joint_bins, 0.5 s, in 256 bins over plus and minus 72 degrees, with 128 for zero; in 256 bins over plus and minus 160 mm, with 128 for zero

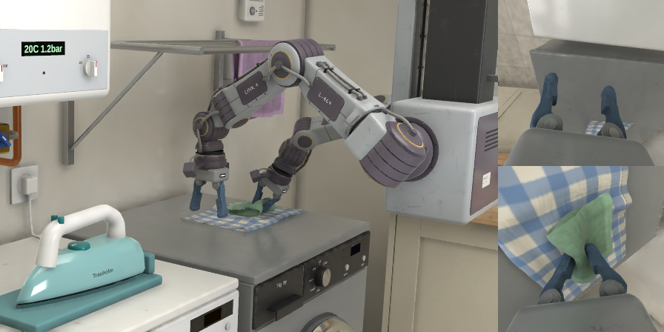R joints 94 28 54 47 38 -10 34, 608 -323 882, 51 -2 -86, 86 -3 51, 11. L joints 129 -8 12 78 8 -51 -92, 480 125 973, 0 0 -100, 98 -17 0, 66. Torso joints 643. Base. Camera -472 1567 1383, 50 -85 -18, -86 -52 4

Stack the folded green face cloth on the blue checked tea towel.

128 128 128 127 128 128 128 107 128 128 128 128 128 128 128 233 128 128 128 128
